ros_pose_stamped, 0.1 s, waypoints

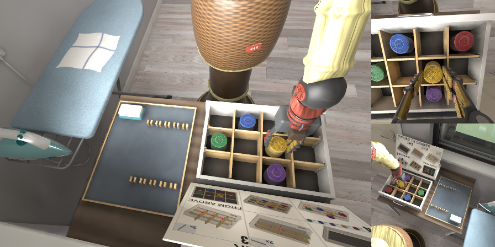R 573 -53 97, -1 0 -100, 39 92 -1, 54. Camera 773 -332 728, -49 1 -87, 22 97 -11
pose: {position: {x: 0.5733, y: -0.0529, z: 0.0971}, orientation: {x: -0.199, y: -0.980, z: 0.002, w: 0.003}}
gripper: {position: 0.0543}

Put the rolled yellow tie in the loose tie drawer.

pose: {position: {x: 0.5717, y: -0.0531, z: 0.0791}, orientation: {x: -0.202, y: -0.979, z: 0.002, w: 0.001}}
gripper: {position: 0.0486}
